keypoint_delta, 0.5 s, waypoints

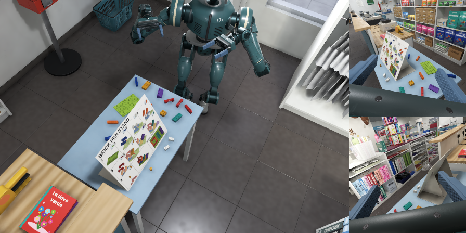R -72 1054 1197, 23 7 -97, -97 3 -22, 110. L 246 1045 1084, -85 20 -48, -41 31 86, 110. Base. Camera 1447, 4 84 54, 100 -5 0

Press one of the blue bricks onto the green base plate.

R500500500 L500500500 B475411572
